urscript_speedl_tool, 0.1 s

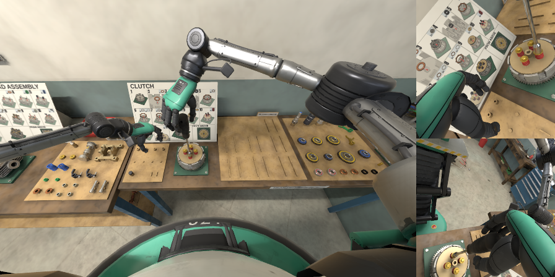R -75 322 319, 0 100 1, -66 1 -75, 44, tips 15 17 124, 21 76 126, 4 77 125, -12 77 122, -28 80 110. L -239 483 354, 0 100 -2, -56 -1 -83, 60, tips 15 -9 124, 23 -84 126, 6 -84 125, -10 -41 66, -21 -39 59. Base. Head -3 51. Camera 596, 0 78 62, 100 0 0

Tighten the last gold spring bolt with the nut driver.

speedl(in_tool([0.001, -0.006, -0.003, -0.01, 0.01, -1.32]), a=5) # right
rq_move(172) # right
set_thumb([0.000, 0.038, 0.000]) # right
set_index([0.000, -0.017, 0.000]) # right
set_middle([0.000, -0.037, 0.000]) # right
set_ring([0.000, -0.039, 0.000]) # right
set_little([0.000, -0.033, 0.000]) # right
speedl(in_tool([0.000, 0.000, 0.000, 0.00, 0.00, 0.00]), a=5) # left
rq_move(95) # left
set_thumb([0.000, 0.000, 0.000]) # left
set_index([0.000, 0.000, 0.000]) # left
set_middle([0.000, 0.000, 0.000]) # left
set_ring([0.000, 0.000, 0.000]) # left
set_little([0.000, 0.000, 0.000]) # left
set_base([0.000, 0.000, 0.00])
set_head([0.00, 0.00])
